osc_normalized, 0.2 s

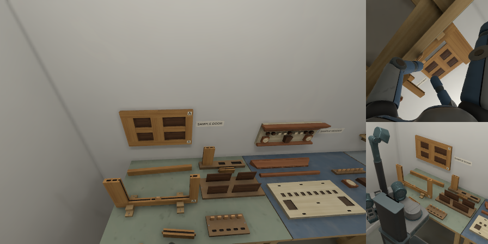R 152 343 35, 100 0 -3, 3 0 100, 30, tips 0 -24 157, 124 0 138, 0 24 157, -124 0 138. Base. Camera 30 158 785, 85 -5 -52, -5 -100 0

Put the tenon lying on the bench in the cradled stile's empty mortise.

[0.000, -0.002, -0.101, 0.001, -0.007, 0.001, 0.62, 0.000, 0.000, 0.000, 0.000, 0.000, 0.000, 0.000, 0.000, 0.000, 0.000, 0.000, 0.000, 0.000, 0.000, 0.000]
